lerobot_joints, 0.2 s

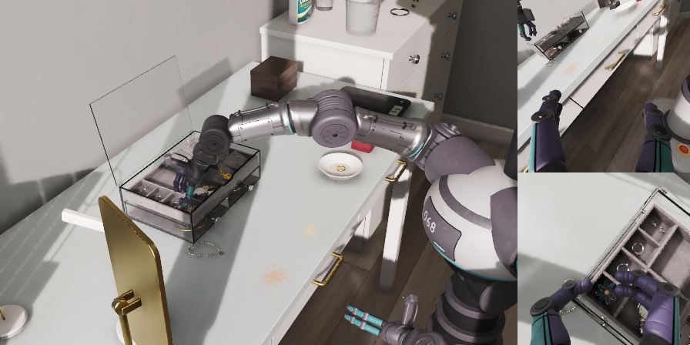R joints 118 4 -20 45 17 -45 72, 536 -290 98, 48 -13 -87, -4 -99 13, 21, tips 0 -17 84, 8 16 85, -8 16 84. L joints 130 57 23 132 23 -19 -67, 260 80 53, 10 -89 -45, -89 11 -44, 83, tips 0 50 96, 8 -49 97, -8 -49 97. Torso joints 171. Camera 608 676 809, -20 -80 -56, -97 25 -1
{"right_j1.pos": 117.7, "right_j2.pos": 3.9, "right_j3.pos": -19.6, "right_j4.pos": 44.7, "right_j5.pos": 17.3, "right_j6.pos": -44.9, "right_j7.pos": 72.5, "right_grip.pos": 25, "right_thumb_x.pos": 0.0, "right_thumb_y.pos": -16.6, "right_thumb_z.pos": 84.4, "right_index_x.pos": 7.6, "right_index_y.pos": 15.9, "right_index_z.pos": 85.0, "right_middle_x.pos": -7.6, "right_middle_y.pos": 15.7, "right_middle_z.pos": 84.2, "left_j1.pos": 130.2, "left_j2.pos": 56.9, "left_j3.pos": 23.1, "left_j4.pos": 132.0, "left_j5.pos": 22.5, "left_j6.pos": -19.3, "left_j7.pos": -66.6, "left_grip.pos": 100, "left_thumb_x.pos": 0.0, "left_thumb_y.pos": 50.0, "left_thumb_z.pos": 96.0, "left_index_x.pos": 7.6, "left_index_y.pos": -49.4, "left_index_z.pos": 96.7, "left_middle_x.pos": -7.6, "left_middle_y.pos": -49.4, "left_middle_z.pos": 96.7, "t1.pos": 170.7}

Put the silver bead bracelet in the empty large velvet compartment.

{"right_j1.pos": 118.8, "right_j2.pos": 0.4, "right_j3.pos": -19.3, "right_j4.pos": 44.6, "right_j5.pos": 16.4, "right_j6.pos": -54.9, "right_j7.pos": 74.2, "right_grip.pos": 25, "right_thumb_x.pos": 0.0, "right_thumb_y.pos": -17.3, "right_thumb_z.pos": 83.5, "right_index_x.pos": 7.6, "right_index_y.pos": 16.5, "right_index_z.pos": 84.7, "right_middle_x.pos": -7.6, "right_middle_y.pos": 16.3, "right_middle_z.pos": 84.2, "left_j1.pos": 130.2, "left_j2.pos": 56.9, "left_j3.pos": 23.1, "left_j4.pos": 132.0, "left_j5.pos": 22.5, "left_j6.pos": -19.3, "left_j7.pos": -66.6, "left_grip.pos": 100, "left_thumb_x.pos": 0.0, "left_thumb_y.pos": 50.0, "left_thumb_z.pos": 96.0, "left_index_x.pos": 7.6, "left_index_y.pos": -49.4, "left_index_z.pos": 96.7, "left_middle_x.pos": -7.6, "left_middle_y.pos": -49.4, "left_middle_z.pos": 96.7, "t1.pos": 170.7}
